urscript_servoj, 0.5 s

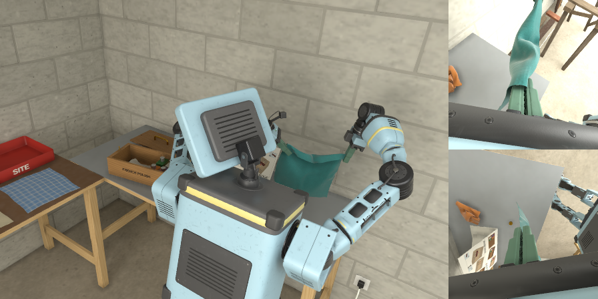R joints 136 29 -101 65 127 -103 -72, 509 -188 455, -8 20 -98, -92 -38 -1, 2. L joints 116 38 -69 112 102 -65 -167, 424 22 453, 29 -69 -67, -92 -38 0, 2. Torso joints 498. Base. Camera -804 -409 1137, 75 45 -48, 54 -84 6
servoj([2.3766, 0.5017, -1.7629, 1.1424, 2.2197, -1.8016, -1.2515]) # right
rq_move(251) # right
servoj([2.0241, 0.6689, -1.2079, 1.9569, 1.7782, -1.1379, -2.9124]) # left
rq_move(251) # left
set_torso([0.498])
set_base([0.000, 0.000, 0.0000])

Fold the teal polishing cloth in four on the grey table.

servoj([2.3585, 0.5035, -1.7059, 1.1417, 2.1807, -1.8282, -1.2326]) # right
rq_move(249) # right
servoj([2.0018, 0.6585, -1.1633, 1.9629, 1.7522, -1.1678, -2.9018]) # left
rq_move(248) # left
set_torso([0.493])
set_base([0.000, 0.000, 0.0001])
